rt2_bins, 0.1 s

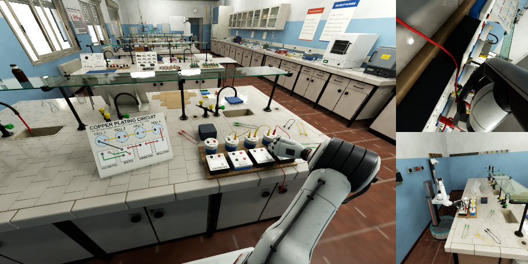R 634 -475 995, 89 -32 -32, 32 94 -5, 0, tips 24 52 155, 26 77 157, 9 64 90, -15 61 80, -31 60 72. Base. Camera 27 138 1599, 80 -15 -59, -18 -98 0

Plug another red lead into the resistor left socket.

0 128 128 127 128 128 128 254 128 128 128 128 128 128 128 128 128 128 128 128 128 128 128 128 128 128
